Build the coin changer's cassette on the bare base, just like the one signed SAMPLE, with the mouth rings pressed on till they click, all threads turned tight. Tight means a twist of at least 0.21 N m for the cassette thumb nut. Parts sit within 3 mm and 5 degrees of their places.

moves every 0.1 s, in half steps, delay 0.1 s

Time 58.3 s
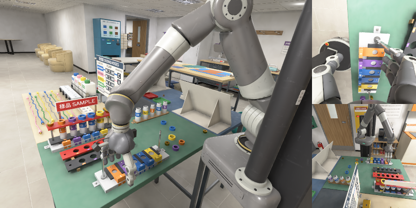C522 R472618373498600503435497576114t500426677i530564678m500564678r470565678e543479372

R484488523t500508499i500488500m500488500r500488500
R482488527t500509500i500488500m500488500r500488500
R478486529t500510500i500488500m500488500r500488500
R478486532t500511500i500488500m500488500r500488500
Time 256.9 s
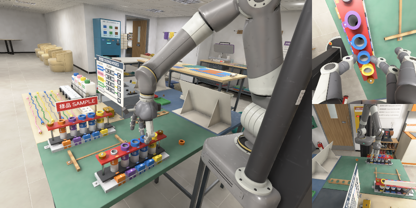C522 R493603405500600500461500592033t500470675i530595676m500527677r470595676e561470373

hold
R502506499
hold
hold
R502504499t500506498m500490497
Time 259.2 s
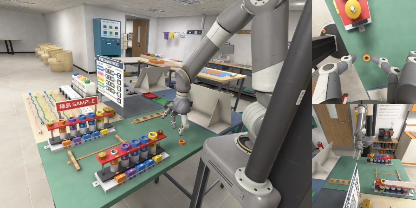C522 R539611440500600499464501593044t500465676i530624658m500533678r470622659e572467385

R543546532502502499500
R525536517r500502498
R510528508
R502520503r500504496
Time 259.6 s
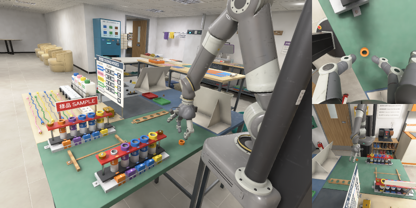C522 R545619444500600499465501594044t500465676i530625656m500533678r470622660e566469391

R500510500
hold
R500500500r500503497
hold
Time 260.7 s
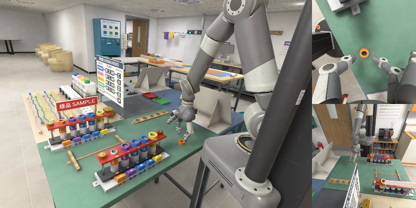C522 R545621445500600500465500594044t500465676i530625656m500533678r470619662e564470392

R504540502t500508500m500493500
R503542501t500504499i500498502m500495499r500505495
R503530501t500503500i500499500m500498500r500506495
R501514502t500505500m500496500
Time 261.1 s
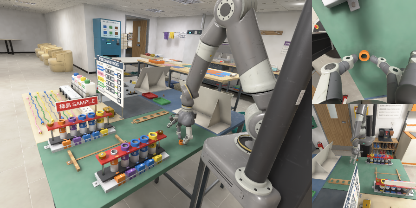C522 R546629445501600500465500594034t500470676i530625657m500527678r470619662e559474398

R500504500i500501499m500497501
Rm500496500
Rt500504499i500499501m500494498r500500499
Rt500508497i500494506m500486495r500496503
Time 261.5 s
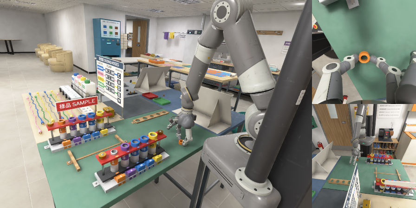C522 R546631445500600500465500594030t500473676i530625656m500526678r470624657e558475400

R500498500t500513495i500493506m500480492r500493506
R500490500i500492506m500481493r500492506
R501478497t500513495i500492506m500480493r500492506
R500460493t500513496i500492506r500492506
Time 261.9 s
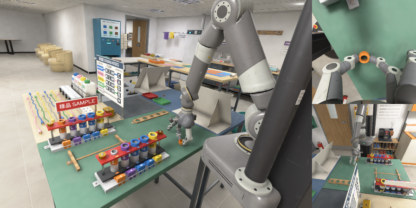C522 R546630445500600500465500594027t500474675i530616664m500525677r470616664e559474398

R496442483i500492505r500492505
R487428463i500492505r500492505
R479422442i500492505r500492505
R463428429500498500500i500492505r500492505
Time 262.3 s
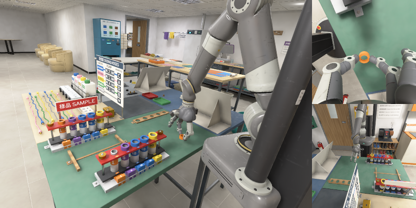C522 R545618441500600500465500594027t500474675i530608669m500525677r470608669e569468389

R450438420i500492505r500492505
R434448419
R425456420499498498500
R418464423
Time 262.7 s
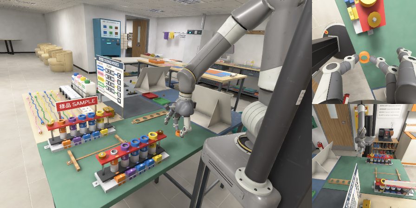C522 R534604424499600501465499593027t500474675i530599675m500525677r470599675e587463380

R414470425497498499500
R408474426
R406480430
R402484435498498501500
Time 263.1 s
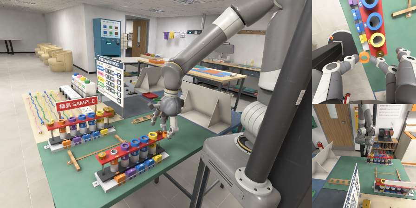C522 R513596405500600501463499593027t500474675i530598676m500525677r470598676e582464376

R399488437e434514472
R397492441498498501500
R397494446
R397498453498498501500
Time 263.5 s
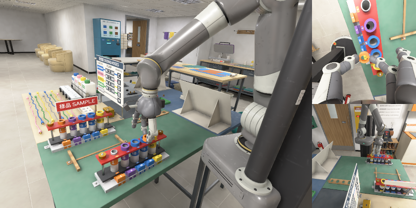C522 R490594391501600501462500592027t500474675i530598676m500525677r470598676e566468370

R399504459
R412510469
R431514479
R453516488
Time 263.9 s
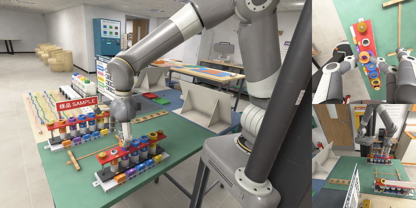C522 R472594383501600500461500592027t500474675i530598676m500525677r470598676e554473366

R475518495499498503500
R490516499
R498510501
hold
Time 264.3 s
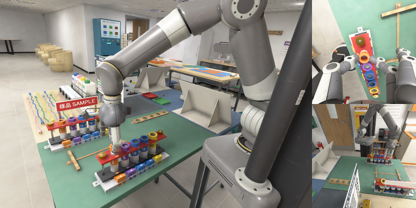C522 R465598381501600500460500592027t500474675i530598676m500525677r470598676e547477365

hold
hold
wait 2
R500502500
R502504499
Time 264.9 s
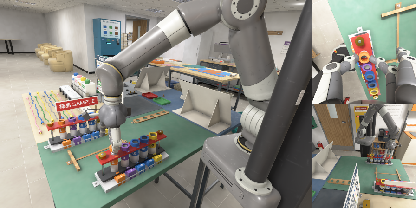C522 R465599381500600500460500592027t500474675i530598676m500525677r470598676e547477365

R502506499e497502492
R500508500
R500510500
R501510502
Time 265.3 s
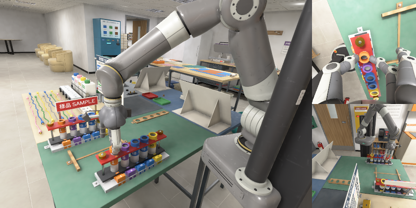C522 R465600381500600500460500592027t500474675i530598676m500525677r470598676e546478364

R501510502
R500508500
R500508500
R500510500
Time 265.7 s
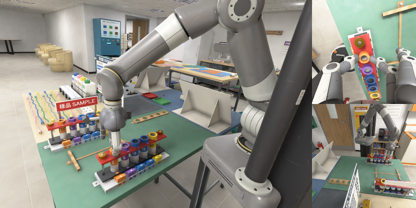C522 R465603381500600500460500592027t500474675i530598676m500525677r470598676e545478364

R501510502
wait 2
R500504500t500510497m500485496
R500502500t500503499m500495499
R500500500t500499500m500501500
R500496500t500498500m500502500
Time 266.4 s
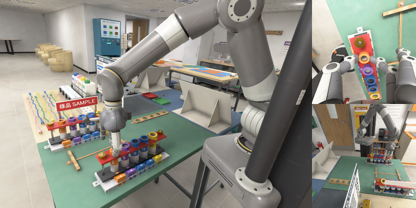C522 R465603381500600500460500592028t500474675i530598676m500525677r470598676e545479364

R500488500t500497500m500503500
R500476500t500499500m500499500
R505456497t500494500i500503498m500504500r500503498
R511438488t500486500i500514491m500513500r500514491
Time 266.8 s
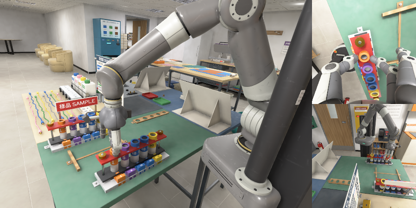C522 R465600381500600500460500592033t500471676i530598676m500528678r470598676e546478364

R517422479t500478500i500520487m500522500r500520487
R523412473t500481500i500518487r500518487
R523420473i500513490m500511500r500513490
R521436474i500508494r500508493
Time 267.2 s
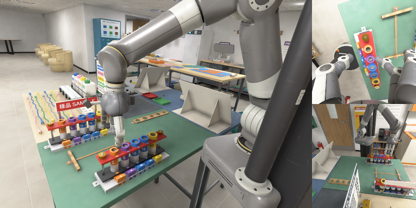C522 R468584377499600500461500592069t500454676i530616664m500545678r470616664e557472365

R518464476i500505496r500505496
R516486480i500502498r500503498
R509500489r500502499
R502504496i500504496
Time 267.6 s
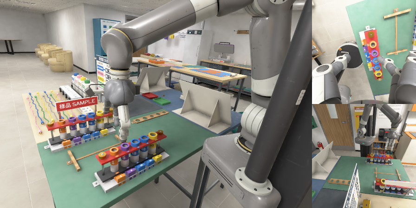C522 R473574372500600500461500592078t500448676i530622659m500549678r470624657e564469366

R500504500i500505496
hold
Ri500504496
Ri500501499
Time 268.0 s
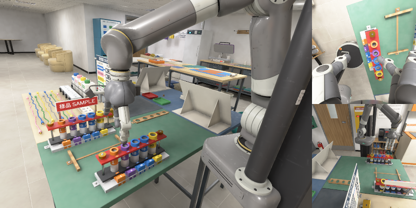C522 R473575371500600500460500592078t500448676i530623658m500549678r470625657e564469365

hold
hold
hold
hold
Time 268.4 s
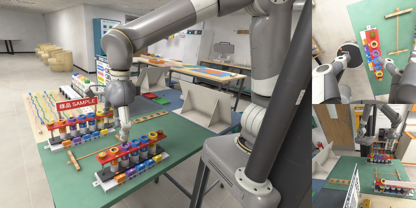C522 R473575371500600500461500592078t500448676i530625657m500549678r470625657e564469365

hold
hold
hold
hold
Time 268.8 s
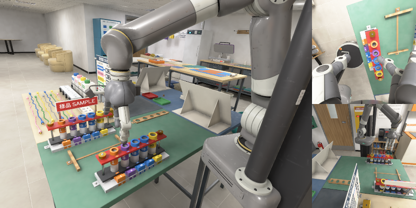C522 R473575371500600500460500592078t500448676i530625657m500549678r470625657e564469365

done
